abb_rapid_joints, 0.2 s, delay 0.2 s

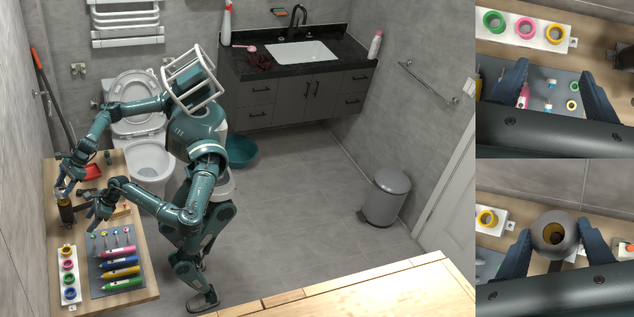R joints 84 6 -78 77 -128 71 47, 603 88 173, 59 27 -76, 43 -90 1, 53. L joints 94 66 -90 118 65 -71 -126, 514 282 169, 57 -1 -82, -3 -100 -1, 60. Torso joints 410. Base. Camera 467 1479 1492, -30 -70 -65, -94 33 9
T_ROB_R: MoveAbsJ [83.6,5.5,-77.9,76.6,-127.7,71.1,46.6], vmax, fine, tool0;
T_ROB_R: g_MoveTo 53.3;
T_ROB_L: MoveAbsJ [94.2,66.4,-90.2,117.7,65.1,-70.9,-126.2], vmax, fine, tool0;
T_ROB_L: g_MoveTo 60.4;
Set_torso [410.3];
Set_base [0.0,0.0,0.0];

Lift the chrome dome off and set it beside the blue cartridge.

T_ROB_R: MoveAbsJ [84.9,15.2,-75.2,86.1,-124.2,74.1,44.8], vmax, fine, tool0;
T_ROB_R: g_MoveTo 43.3;
T_ROB_L: MoveAbsJ [98.3,49.0,-90.3,104.0,75.5,-82.1,-117.9], vmax, fine, tool0;
Set_base [-0.1,0.1,0.0];
